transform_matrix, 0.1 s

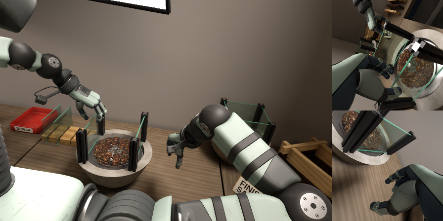R 394 -282 1018, 0 -1 -100, 87 49 0, 30, tips 13 10 105, 12 69 105, 5 36 62, -8 34 55. L 455 -3 1083, 26 -5 -96, 0 100 -5, 27, tips 12 -19 104, 20 -59 105, 5 -59 105, -8 -33 55. Base. Camera -181 -263 1490, 88 4 -47, 10 -99 11
right matrix: -0.495 0.869 0.005 0.394 0.869 0.495 -0.007 -0.282 -0.009 0.000 -1.000 1.018; gripper: 0.030; thumb: 0.013 0.010 0.105; index: 0.012 0.069 0.105; middle: 0.005 0.036 0.062; ring: -0.008 0.034 0.055
left matrix: -0.965 -0.003 0.261 0.455 -0.017 0.999 -0.052 -0.003 -0.261 -0.054 -0.964 1.083; gripper: 0.027; thumb: 0.012 -0.019 0.104; index: 0.020 -0.059 0.105; middle: 0.005 -0.059 0.105; ring: -0.008 -0.033 0.055
base: 0.000 0.000 0.000

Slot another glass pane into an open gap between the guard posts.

right matrix: -0.495 0.869 0.005 0.394 0.869 0.495 -0.007 -0.282 -0.009 0.001 -1.000 1.019; gripper: 0.031; middle: 0.005 0.036 0.061
left matrix: -0.952 -0.147 0.268 0.463 -0.171 0.983 -0.070 0.006 -0.253 -0.113 -0.961 1.106; gripper: 0.028
